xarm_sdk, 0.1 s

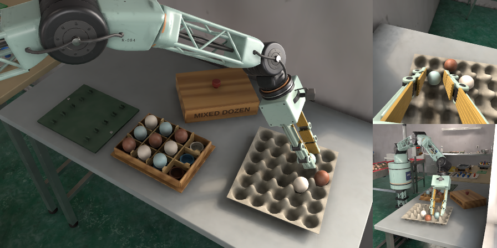R 891 -860 52, 6 -56 -83, -99 -11 0, 50. Base. Camera 128 -903 876, 59 36 -72, 53 -85 1
arm.set_servo_cartesian([891.0, -860.4, 51.6, -179.8, -34.0, -83.8])
arm.set_gripper_position(243)
base.move(0.0, 0.0, 0.0)

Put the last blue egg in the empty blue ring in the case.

arm.set_servo_cartesian([891.0, -860.4, 51.8, -179.8, -34.0, -83.8])
arm.set_gripper_position(170)
base.move(0.0, 0.1, 0.0)
